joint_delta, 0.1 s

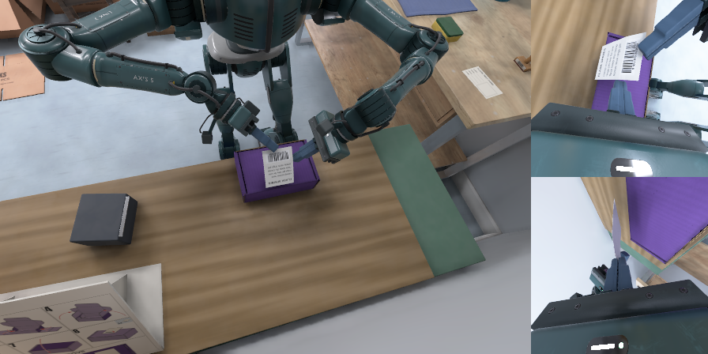R joints 99 58 -100 130 52 -31 -15, 468 -67 948, 59 67 -46, -62 0 -79, 0. L joints 89 30 -81 89 110 -67 -34, 496 -4 920, -1 -61 -79, -100 1 1, 0. Torso joints 266. Base. Camera 742 -195 1463, -35 16 -92, 25 97 8

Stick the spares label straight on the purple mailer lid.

R495503500499496508500499 B500500500
